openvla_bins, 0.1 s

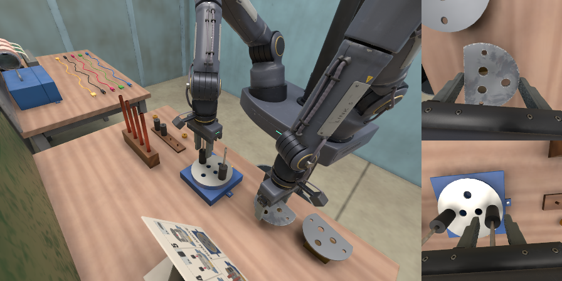R -25 31 655, -5 77 64, -69 -49 53, 41. L 175 189 566, -4 76 65, -85 32 -42, 91. Base. Camera 552, 5 -77 -64

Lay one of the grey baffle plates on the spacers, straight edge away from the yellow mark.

128 128 128 128 128 128 95 129 128 128 128 128 128 187 128 128 128
